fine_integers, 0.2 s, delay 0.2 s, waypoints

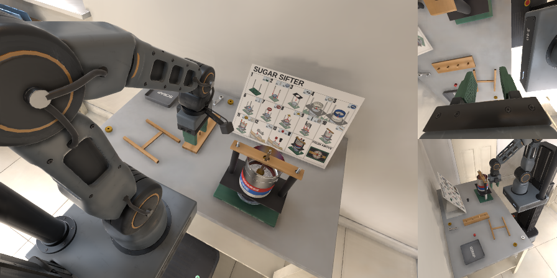R 315 -24 264, 0 -1 -100, -100 2 0, 46. Base. Camera -36 -217 741, 57 25 -78, 45 -89 5
31507,-2412,26400,21944,-22357,167,4617,0,0,0

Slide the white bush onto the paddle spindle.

29870,8197,21671,22029,-22427,-33,4617,-4,-2,-5
